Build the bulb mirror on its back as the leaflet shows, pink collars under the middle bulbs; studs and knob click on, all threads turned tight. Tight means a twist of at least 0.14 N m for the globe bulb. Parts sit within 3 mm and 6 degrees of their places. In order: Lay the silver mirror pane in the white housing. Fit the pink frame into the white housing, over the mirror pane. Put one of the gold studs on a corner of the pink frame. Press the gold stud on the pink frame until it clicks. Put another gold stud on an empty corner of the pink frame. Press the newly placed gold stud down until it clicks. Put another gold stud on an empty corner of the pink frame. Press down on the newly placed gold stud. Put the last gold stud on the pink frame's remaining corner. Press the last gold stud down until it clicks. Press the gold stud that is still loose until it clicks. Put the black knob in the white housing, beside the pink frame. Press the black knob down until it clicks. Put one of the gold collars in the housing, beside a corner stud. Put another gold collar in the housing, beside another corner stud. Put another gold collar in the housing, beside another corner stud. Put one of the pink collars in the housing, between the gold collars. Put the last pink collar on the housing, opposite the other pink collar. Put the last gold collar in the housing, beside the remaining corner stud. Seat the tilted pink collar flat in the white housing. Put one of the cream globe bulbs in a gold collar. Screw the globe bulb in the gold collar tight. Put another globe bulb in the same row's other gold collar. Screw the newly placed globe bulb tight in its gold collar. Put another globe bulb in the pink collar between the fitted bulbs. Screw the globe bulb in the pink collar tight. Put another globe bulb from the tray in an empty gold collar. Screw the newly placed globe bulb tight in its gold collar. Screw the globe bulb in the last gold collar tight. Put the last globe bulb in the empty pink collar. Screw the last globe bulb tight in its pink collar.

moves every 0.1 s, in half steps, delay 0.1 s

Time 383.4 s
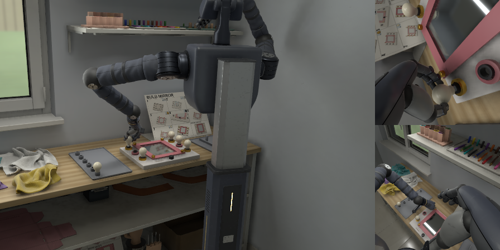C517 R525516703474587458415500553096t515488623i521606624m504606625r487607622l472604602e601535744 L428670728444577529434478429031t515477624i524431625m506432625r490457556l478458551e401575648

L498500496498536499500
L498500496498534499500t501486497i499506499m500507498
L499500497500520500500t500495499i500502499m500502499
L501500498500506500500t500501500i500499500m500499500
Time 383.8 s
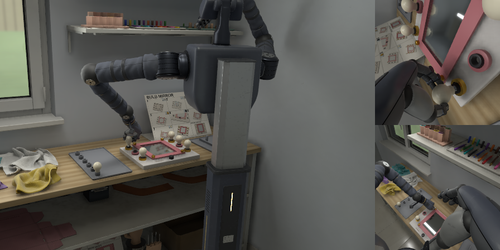C517 R525516703474587458415500553096t515488623i521606624m504606625r487607622l472604602e601535744 L428670727454578543417478449031t515477624i524431625m506432625r490457556l478458551e400570647

Lt500502500i500498500m500498500
L500500500t500503500i500497500m500497500
Lt500504500i500496500m500496500
Lt500506500i500493500m500492500r500502504l501502502
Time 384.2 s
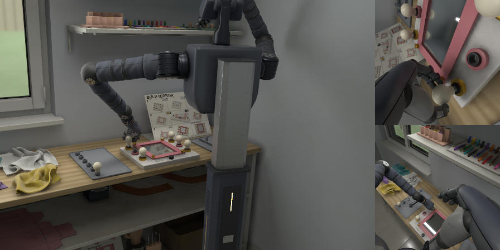C517 R525516703474587458415500553096t515488623i521606624m504606625r487607622l472604602e601535744 L428670727455578544415478451037t515481624i524428625m506429625r490457556l478458551e400570647

Lt500504500m500494500r500501503l500501503
Lt500502500r500502507l501502506
Lr500500504l500501504
Lr500500504
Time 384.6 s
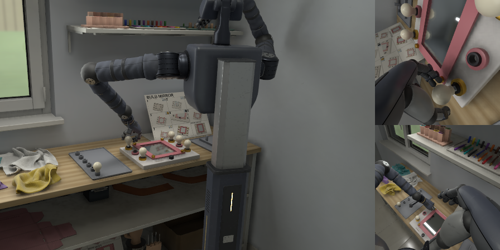C517 R525516703474587458415500553096t515488623i521606624m504606625r487607622l472604602e601535744 L428670727455578544415478451048t515485624i524422625m506422625r490459560l478460554e400570647

Lr500500502l500500502
Lt500499500r500500502
Lr500500502
Ll500500501
L502500501498494499500r500501501
L501498503495482497500
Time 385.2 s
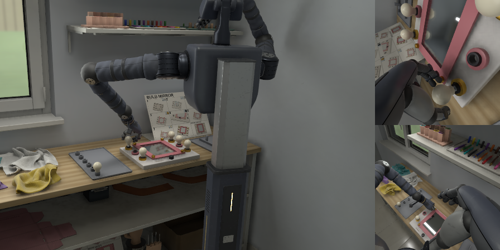C517 R525516703474587458415500553096t515488623i521606624m504606625r487607622l472604602e601535744 L428670727455578544415478451047t515485624i524422625m506422625r490459565l478461559e400570647

L502498504491466492500l501500501
L501498506487452490500
L500498507485438486500e508502533
L499498509484424481500
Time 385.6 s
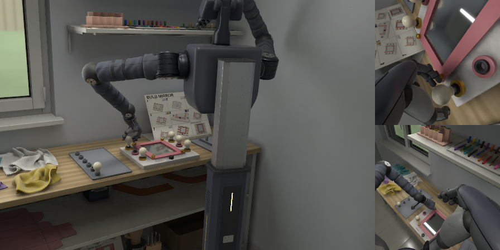C517 R525516703474587458415500553096t515488623i521606624m504606625r487607622l472604602e601535744 L428670728451582531425479437047t515485624i524422625m506422625r490460566l479461559e401571650

L496498510484414476500
L493498507487410471500
L491498506493408470500e507508516
L491498504497406470500e505508510
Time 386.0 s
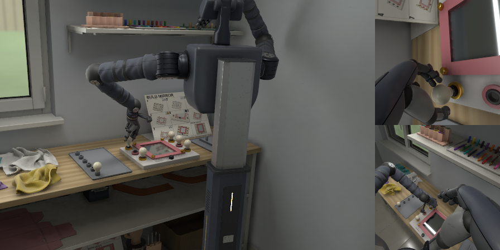C517 R525516703474587458415500553096t515488623i521606624m504606625r487607622l472604602e601535744 L428670728462592488477478405047t515485624i524422625m506422625r490460566l479461560e403573657

L492498502502412471500e503512499
L493498500505420473500
L494498499508432479500
L495498497508444484500
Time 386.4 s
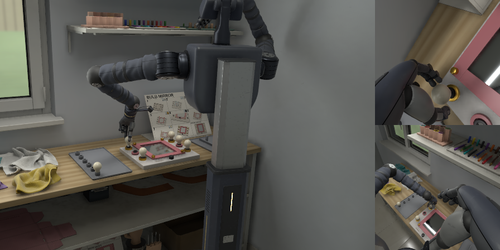C517 R525516703474587458415500553096t515488623i521606624m504606625r487607622l472604602e601535744 L427669728498597474536476410047t515485624i524422625m506422625r490460566l479461560e404575657

L497500498506460490500
L498500499504476493500
L500500500502490497500
hold
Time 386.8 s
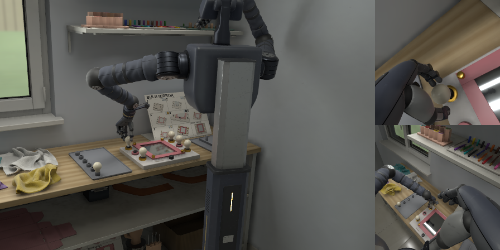C517 R525516703474587458415500553096t515488623i521606624m504606625r487607622l472604602e601535744 L427669728514597481561476424047t515485624i524422625m506422625r490460566l479461560e403577655

hold
Lt500495500i500505500m500505500
hold
L502498501t500495500i500505500m500505500
Lt500496500i500505500m500505500
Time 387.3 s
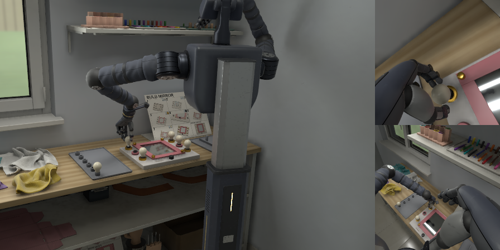C517 R525516703474587458415500553096t515488623i521606624m504606625r487607622l472604602e601535744 L427669728515597481561476425040t515481624i524426625m506426625r490460566l479461560e403577654

Lt500496500i500504500m500504500
L500500500t500496500i500503500m500503500
Lt500494499m500503499
Lt502481495i499509498m500509497r500500497l500500498
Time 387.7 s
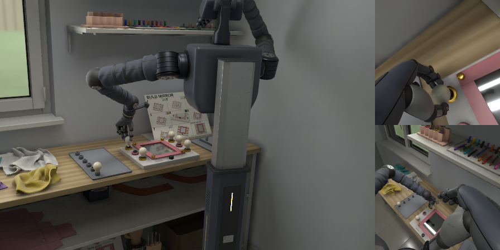C517 R525516703474587458415500553096t515488623i521606624m504606625r487607622l472604602e601535744 L427669728515597481561476425033t515478625i524430625m506429626r490460566l479461560e403577655

Lt503470490i498515496m499515494
Lt502474492i498513496m499514495r500500497l501500497
Li498514496r500500497
Lt502478494i498512497m500512496r500500497l501500498
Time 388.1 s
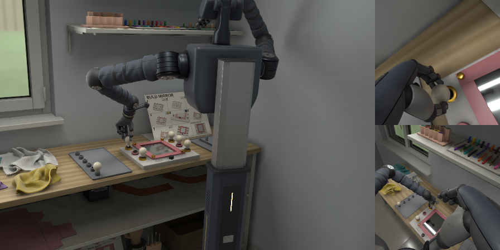C517 R525516703474587458415500553096t515488623i521606624m504606625r487607622l472604602e601535744 L427669728515597481561476425029t515475624i524431625m506431625r490460563l479461557e403577655

Lt502481495i499510498m500510497r500500497l500500498
Lt502484496i499509498m500509497r500500497l500500498
Lt501487497i499507499m500508498l500500498
Lt501490498i499506499m501506498r500499497l500499498
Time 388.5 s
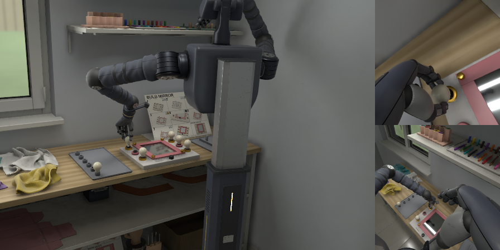C517 R525516703474587458415500553096t515488623i521606624m504606625r487607622l472604602e601535744 L427669728515597481561476425030t515476624i524431625m506431625r490460560l479460555e403577655

Lt501491498l500499498
Lt501492499i499505499m500505499l500499498
Lt501493499r499499499
L502500501500524500500i499504499r499498499l500499499e497490498
L504502500500568500500
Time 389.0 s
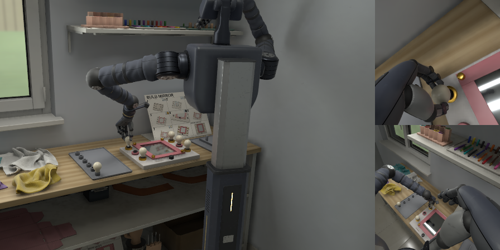C517 R525516703474587458415500553096t515488623i521606624m504606625r487607622l472604602e601535744 L427669728515597481561476425031t515477624i524431626m506430626r491459557l479459552e403577655

L504502500500592500500t500493499m500504499r500499500e493476496
L504500500500590500500r500500501l500500501e495472504
L504500498502582501500t500492498
L504500498503576499500e500482512
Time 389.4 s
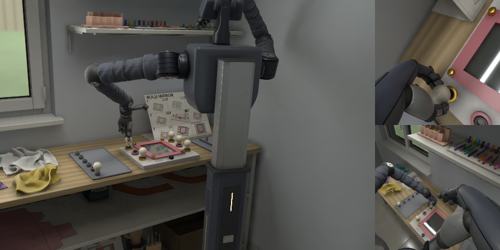C517 R525516703474587458415500553096t515488623i521606624m504606625r487607622l472604602e601535744 L427669728504597476517475405031t516477624i524431625m506431626r490458556l478458551e402572654

L503500499500572500500l501500500
L503500499500570500500t500490498i499506499m500506498r500499499
L504500498500572500500t500486497i499508498m500507497l500500499
L502500497500574500500
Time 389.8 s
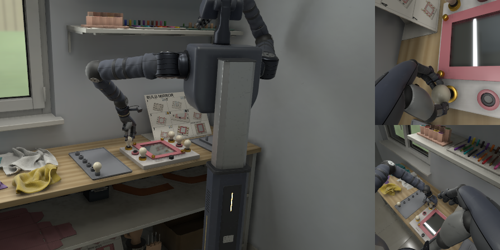C517 R525516703474587458415500553096t515488623i521606624m504606625r487607622l472604602e601535744 L428669728489597479458476413031t516477624i524431625m506431626r490458557l478458552e402569657

L502500497500576500500t499486497e507538500
L502500497500586500500m500507498e511546505
L500500496500600500500t499485497
L500502496500608500500
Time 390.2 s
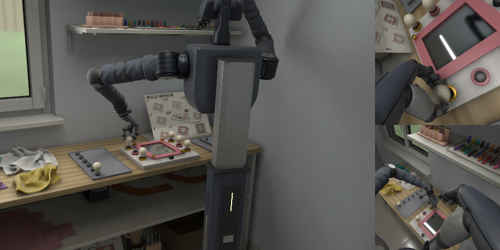C517 R525516703474587458415500553096t515488623i521606624m504606625r487607622l472604602e601535744 L428669728479597488416476451030t515476624i524431625m506431625r490457556l478458551e404576658

L500502496500612500500
L499502494500612500500t500487497
L498502496500612500500t500488498i499506499e523500547
L498500496500610500500t500489498m501506498
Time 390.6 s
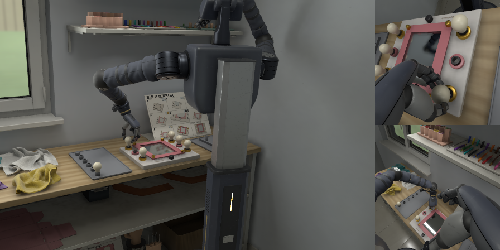C517 R525516703474587458415500553096t515488623i521606624m504606625r487607622l472604602e601535744 L428670727477597508407476529030t515476624i524431625m506431626r490457556l478458551e409580666

L497500498500610500500t500490498i500505499
L497502498500588500500t500495499i500503499m500503499
L498500499499552502500t499500500i500500499m499500500
L499502502499494502500t500501500i500498500m499498500e503496507
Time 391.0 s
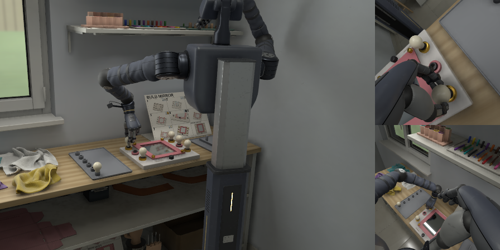C517 R525516703474587458415500553096t515488623i521606624m504606625r487607622l472604602e601535744 L428670727489597522454476585031t515477624i524431625m506431626r490457556l478458551e412580673

L502506504500434500500t500502500i500497500m500497500e495502492
L502506504500400500500t500503500i500496500m500496500
L501502503500390500500t500504500i499496500m500496500r500501502l500501502
L499500502500390500500r500503504l501502503e478498459
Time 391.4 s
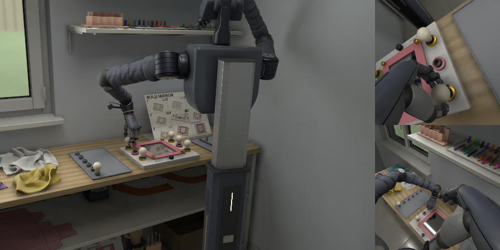C517 R525516703474587458415500553096t515488623i521606624m504606625r487607622l472604602e601535744 L428670728484597518434476571036t515479625i524428625m506428626r490457556l478458551e411580671

L501500503501390498500t500501500r500503505l501502505
L502500504501390498500m501499500r500501506l501500504
L501498503500390500500l500500502e477486453
L499498502500396500500i501500500r500499503l500500502
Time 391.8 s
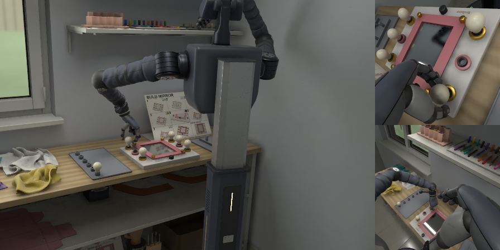C517 R525516703474587458415500553096t515488623i521606624m504606625r487607622l472604602e601535744 L427671728476597497404476488042t515482625i523425625m506425626r490460562l478461556e407580662

L498500503502404501500r500500502
L499500502502412501500r500500502l500500502e488478478
L499498502501418498500
L499498502501422498500l501500501e494498480
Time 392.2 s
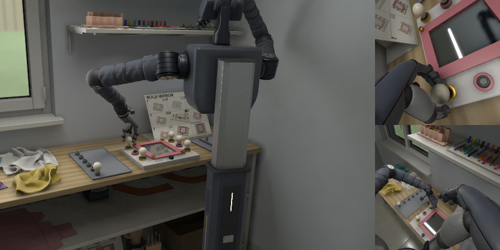C517 R525516703474587458415500553096t515488623i521606624m504606625r487607622l472604602e601535744 L427671728484597482437476426042t515482625i524425625m507424626r490460565l478461558e403576655

L500500500500422500500e499524471
L498500499500416500500e504542467
L497500501500412500500t500498500i500501500m500502500e510552469
L494500501500404500500t500494500i500505500m500506500e516560474
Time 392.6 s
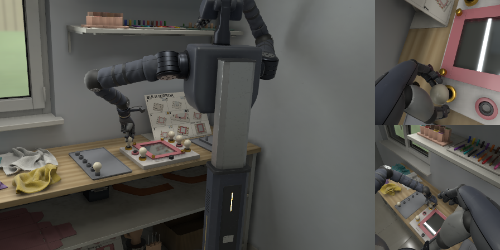C517 R525516703474587458415500553096t515488623i521606624m504606625r487607622l472604602e601535744 L428670728495597476482476405042t515482625i524425625m507424626r490460566l479460559e403579649

L496500500500396500500
L497500501502418501500t500495500i500505500m500505500
L497500501501454503500t501491498i499503499m499505498r500500499
L502500501499512502500t503478494i498509498m499510496r500500497l500500498
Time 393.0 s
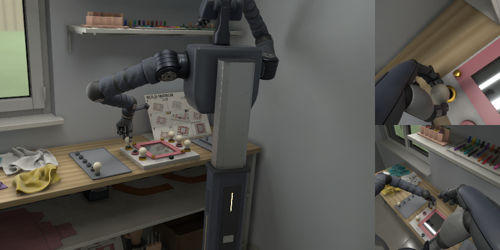C517 R525516703474587458415500553096t515488623i521606624m504606625r487607622l472604602e601535744 L427670728513597480554476419034t514478625i524429625m507429626r490460566l479460559e406589646

L503500502498570499500t505469490i498512497m499513495
L503500502500596500500t503474492m500511496r500500497l501500497
L503500502500594500500i499513497m500512496r500500497
L503500502500588500500t502476493i499512497m500511496r500500497l501500498
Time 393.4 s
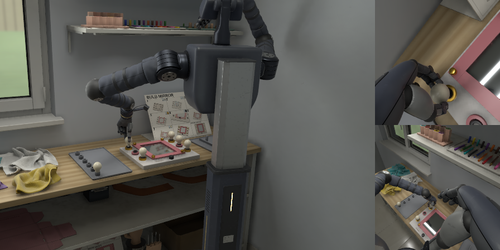C517 R525516703474587458415500553096t515488623i521606624m504606625r487607622l472604602e601535744 L427670727505597476521476405030t515475624i523430625m505431625r490460563l479460557e405587645

L504500500501586498500t501479494i499511498m500510497r500500497l500500498
L504500500501586498500t501482495i499508498m500508497r500500497l500500498
L506500499500588500500t501485496i499507498m501506498l500500498
L504500498502592501500t501487497i499506499m501505499r500499497l500499498
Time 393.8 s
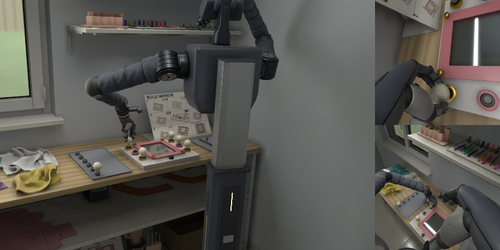C517 R525516703474587458415500553096t515488623i521606624m504606625r487607622l472604602e601535744 L427671728490597478459476412030t515476624i524430625m506431625r490460560l479460554e404584648

L504500498500596500500t500488498i499505499l500499498
L505500496500602500500t500486497i499507499m500506498e514506542
L503502495500608500500r499499499l500499499
L501502494500610500500t501487497i499506499
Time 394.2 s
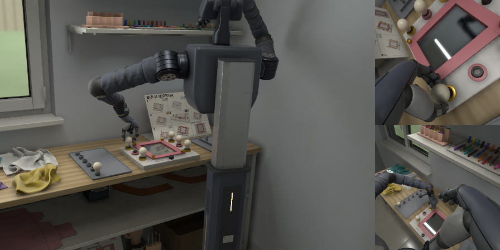C517 R525516703474587458415500553096t515488623i521606624m504606625r487607622l472604602e601535744 L427671728479597488415476453031t515477624i524430625m506431625r490459557l479459552e406586655

L500500496500612500500i499505499m500505499r499498499
L500500496500612500500t501488498i499504499m500504499e521500550
L499500494500610500500
L498502496499610502500
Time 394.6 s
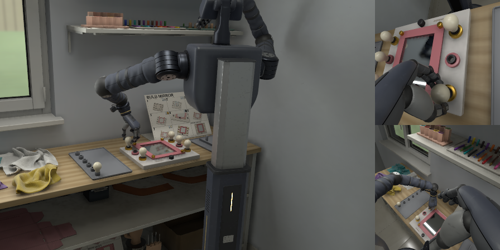C517 R525516703474587458415500553096t515488623i521606624m504606625r487607622l472604602e601535744 L428671728478597509408476531031t515477624i524430625m506431625r490458556l478458551e411587665

L498502496499600502500t500492498i500503499m500502499
L498500496499568502500t500498500i500501500m500501500
L498500499499520502500t500501500i500499500m500499500
L500500500500458500500t500502500i500497500m500497500e496498495
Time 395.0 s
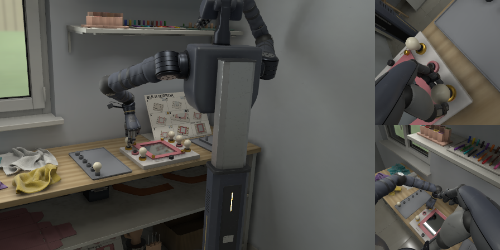C517 R525516703474587458415500553096t515488623i521606624m504606625r487607622l472604602e601535744 L428671728489597522455476586032t515477625i524430625m506431625r490457556l478458551e414587671

L502502501500410500500t500503500i500496500m500496500
L501502503500392500500t500504500i500496500m500495500r500501501l500500501
L501500503500390500500t500503500r500503503l500500503
L501498503500390500500t500501500r500502506l500501503e477496453
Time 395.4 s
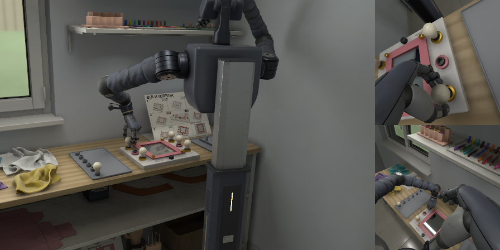C517 R525516703474587458415500553096t515488623i521606624m504606625r487607622l472604602e601535744 L428671728480597513419476554040t515481625i524426625m506427626r490457556l478458551e412587667

L501498503500390500500r500500505l501502505
L500498504502390501500r500500503
L498500503502390501500r500500502l500500503
L498500503503396499500r500500502l500500502e481484458
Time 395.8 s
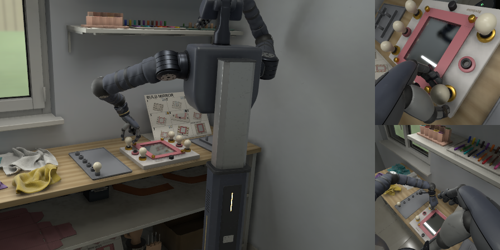C517 R525516703474587458415500553096t515488623i521606624m504606625r487607622l472604602e601535744 L428671728476597494406475476043t515482625i524425625m506425626r490459562l478460556e407587657

L497500501501402498500r500500502
L499498502500408500500r500500502l501501502
L499500502500410500500r500500502e498512468
L499500502501410498500e509538463
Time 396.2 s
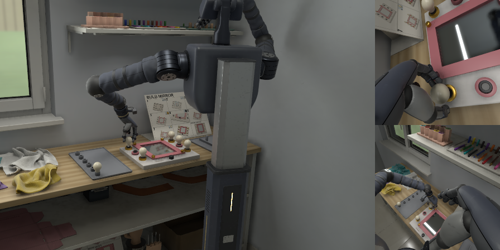C517 R525516703474587458415500553096t515488623i521606624m504606625r487607622l472604602e601535744 L427671728485597481441476423043t515482625i524425625m506425626r490459564l478460558e404584649

L498500499500404500500e519556462
L496500500500398500500t500494500i500505500m500506500e525564471
L494500499500394500500
L496500500499402502500t500494500i500505500m500505500
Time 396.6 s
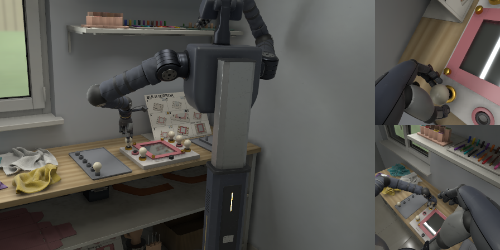C517 R525516703474587458415500553096t515488623i521606624m504606625r487607622l472604602e601535744 L428671728504597476515476404040t515481625i524426625m506426626r490459566l479461560e408595642

L499500502499434502500t500495499m500503499
L500500500499466502500t502482495i499507498m500508497r500500498l500499498
L500500500500486500500t504471491i498512497m500513495r500500497l501500497
Lt504475492i499510497m500511496l501500497
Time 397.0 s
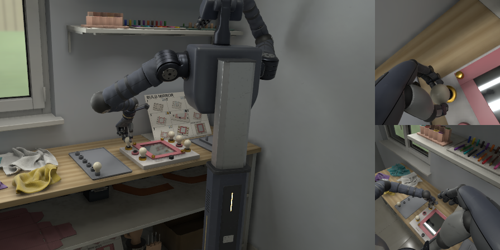C517 R525516703474587458415500553096t515488623i521606624m504606625r487607622l472604602e601535744 L427671728515597481561476424032t514477624i524430625m506430625r490459565l479461559e411600642

Lt504476493i499511497m499512496r500500497l501500497
Lt504478494i499510498m499511497r500500497
L501500503500514500500t503481495i499509498m500510497l500500498
L503500502500556500500t503483496i499507499m500508498r500499497l500500498
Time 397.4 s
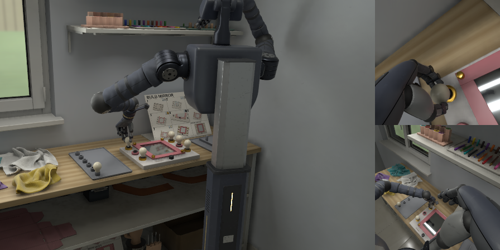C517 R525516703474587458415500553096t515488623i521606624m504606625r487607622l472604602e601535744 L427671728515597482562476425030t514476624i524431625m506431625r490460561l479461555e411601642

L503500502500592500500t502486497i499506499m500506498l500500498
L506500501500602500500t502488497i499505499m500505498r500499497l500499498
L506500501500598500500t501490498i499504499m500504498l500499498e485466509
L504502500500594500500t501491498r500499498
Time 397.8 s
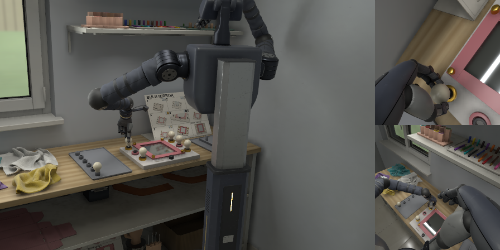C517 R524516703474587458415500553096t515488623i521606624m504606625r487607622l472604602e601535744 L427671728502597476512476404031t516476624i524430625m506431626r490459558l479460553e408596641

L506500499500594500500t501489498i500505499m500505499l500499499
L506500499501594498500t501484496i499507498m500507498r500499499
L504500498501594498500t501481495i499508498m500508497
L505500496500598500500
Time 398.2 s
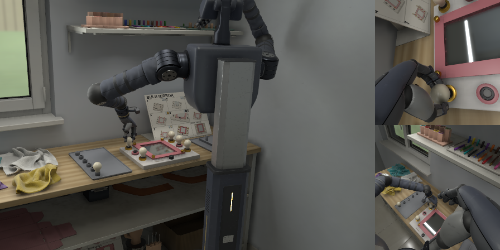C517 R525516703474587458415500553096t515488623i521606624m504606625r487607622l472604602e601535744 L427671728486597480446476420031t515477624i524430625m506431625r490458556l478459551e407592646

L503500495500604500500
L503500495500610500500t502481495
L503500495500612500500
L500500496500610500500
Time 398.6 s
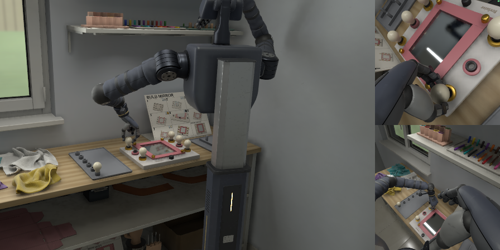C517 R525516703474587458415500553096t515488623i521606624m504606625r487607622l472604602e601535744 L427671728476597496405476481031t515476624i523430625m506431625r490458556l478459551e410593655

L500500496500610500500e516494550
L499500494500612500500
L498500496500612500500t501480495i499509498m500509497
L498500496497600501500t500487497i500506499m500506498
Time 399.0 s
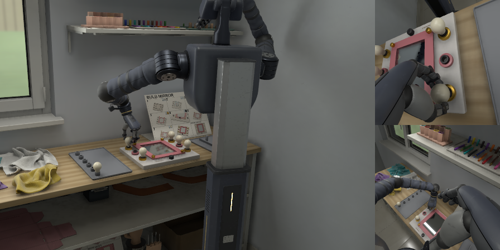C517 R525516703474587458415500553096t515488623i521606624m504606625r487607622l472604602e601535744 L428671728481597515422476558031t516476624i523430625m506431625r490458556l478459551e414593665

L498500496499566502500t500497500i500501500m500501500
L498500499500520500500t500501500i500499500m500499500
L500500500500458500500t500502500i500497500m500497500
L502500501500410500500t500503500i500496500m500496500e491504480
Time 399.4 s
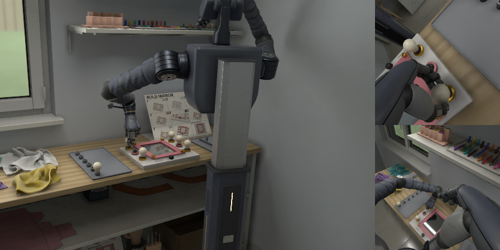C517 R525516703474587458415500553096t515488623i521606624m504606625r487607622l472604602e601535744 L428671728490597522459476588033t515478625i524429625m506430625r490458556l478459551e415592669

L501500503500390500500t500503500
L501500503500388500500i500499500m500498500
L501500503500390500500m500498500r500501502l500501502
L501500503502390501500i500499500r500502506l501502505e479498450
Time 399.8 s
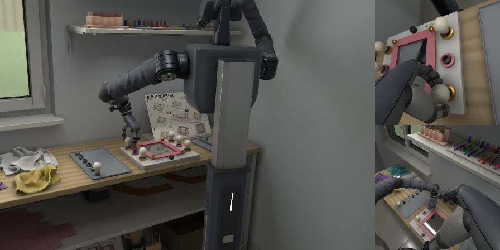C517 R525516703474587458415500553096t515488623i521606624m504606625r487607622l472604602e601535744 L428671728478597509410476536040t515481625i524426625m506426625r490458556l478459551e413594662

L501500503502390501500
L500498504501392498500
L498498503501394498500r500500502l500500502
L497500501500398500500r500500502
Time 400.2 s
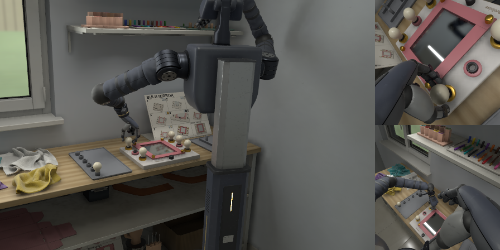C517 R525516703474587458415500553096t515488623i521606624m504606625r487607622l472604602e601535744 L428671728478597489413476457041t515482624i524425625m506425625r490460562l479461556e409593652

L499500502500398500500r500500502l500500502e498514457
L501500503502396501500r500500502e517544454
L499500502502394501500r500500502l500500502e534568455
L496500500500390500500t500496500i500503500m500503500e542570467
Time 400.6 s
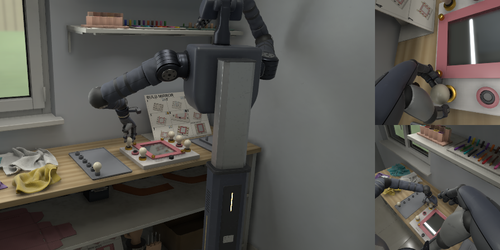C517 R525516703474587458415500553096t515488623i521606624m504606625r487607622l472604602e601535744 L428671728492597477468476408042t515482624i524425625m506425625r490460564l478461558e409597642

L494502499500388500500t500495500i500505500m500505500
L496500500500392500500t500495500m500505500
L498500499500422500500t500499500i500499500m501500500
L500502500497462501500t501491498i500502499m500503499r500500499l501500499
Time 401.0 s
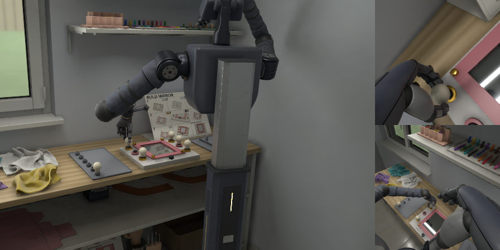C517 R525516703474587458415500553096t515488623i521606624m504606625r487607622l472604602e601535744 L427671728509597478537477410035t515479625i524428625m506429625r490460566l478461560e417609637

L504502500497524501500t502478494i499509498m500509497r500500497l501500497
L503500502499580502500t504466488i498516496m499515494
L503500502500604500500t504467488m500515494r500500497l501500497
L503500502500606500500t503468489i498515496m500515494r500500497l501500498
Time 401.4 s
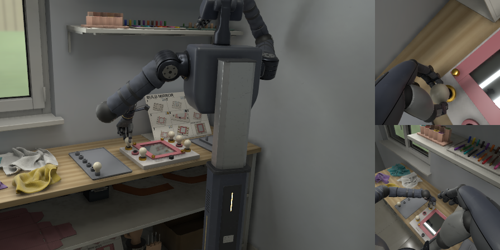C517 R525516703474587458415500553096t515488623i521606624m504606625r487607622l472604602e601535744 L427671727508597477535476409030t515476624i524430625m506431625r490460563l479461557e416608638

L504500500501604498500t503470490m500514495l500500498
L504500500501602498500t502473492i499513497m500513496r500500497l500500498e484472526
L504500500500602500500t502477493i499511498m500511497l500500498
L504500498500604500500t501480495i499509498m500509497r500499497l500499498
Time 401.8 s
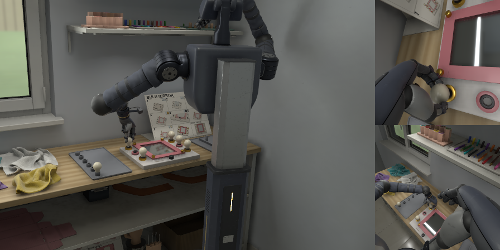C517 R525516703474587458415500553096t515488623i521606624m504606625r487607622l472604602e601535744 L427671728490597478460476411030t515475624i524431625m506431625r491460560l479461554e411601641

L504502498501606498500t501486497i499506499m500506498l500499498
L504502498500610500500t500490498i499504499m500505498
L503502495500612500500t500491498i499503499m500503499r499499498l500499499
L501502494498612499500t500491498l500499499
